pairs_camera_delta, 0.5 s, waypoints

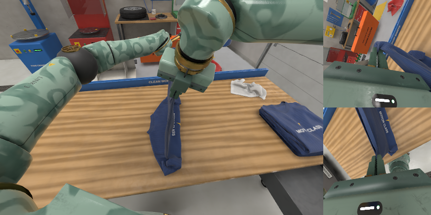R 37 -40 364, -15 42 90, 94 34 0, 3. L 46 -302 674, 25 -29 92, 26 94 23, 4. Base. Head 17 46. Camera 1485, 0 -70 -72

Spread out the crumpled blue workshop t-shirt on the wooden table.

R: position x=+0 y=+4 z=+3 rotation rx=+0.0 ry=-0.1 rz=+0.0 grip=-3 | L: position x=+0 y=+3 z=+2 rotation rx=+0.2 ry=-0.1 rz=+0.0 grip=-2 | base forward=+0 left=+0 turn_left=+0.0 | head pan=+0.1 tilt=+0.0
